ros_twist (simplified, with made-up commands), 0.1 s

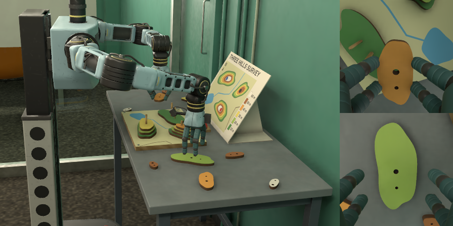R 452 -345 877, 0 0 -100, 43 90 0, 78, tips 19 -47 131, 19 47 132, -19 47 131, -19 -47 131. L 375 48 935, 0 1 -100, -96 29 0, 36, tips 18 25 130, 19 -27 131, -19 -26 131, -19 26 131. Base. Camera 163 -1782 1521, 13 93 -34, 99 -13 3

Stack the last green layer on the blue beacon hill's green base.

right_twist: {linear: {x: 0.000, y: -0.004, z: -0.001}, angular: {x: 0.00, y: 0.00, z: 0.00}}
right_gripper: {position: 0.079}
right_thumb: {thumb_x: 0.000, thumb_y: 0.000, thumb_z: 0.000}
right_index: {index_x: 0.000, index_y: 0.000, index_z: 0.000}
right_middle: {middle_x: 0.000, middle_y: 0.000, middle_z: 0.000}
right_ring: {ring_x: 0.000, ring_y: 0.000, ring_z: 0.000}
left_twist: {linear: {x: -0.113, y: -0.250, z: -0.003}, angular: {x: 0.00, y: 0.00, z: 0.46}}
left_gripper: {position: 0.021}
left_thumb: {thumb_x: 0.000, thumb_y: 0.000, thumb_z: 0.000}
left_index: {index_x: 0.000, index_y: 0.000, index_z: 0.000}
left_middle: {middle_x: 0.000, middle_y: 0.000, middle_z: 0.000}
left_ring: {ring_x: 0.000, ring_y: 0.000, ring_z: 0.000}
cmd_vel: {linear: {x: 0.000, y: 0.000}, angular: {z: 0.00}}
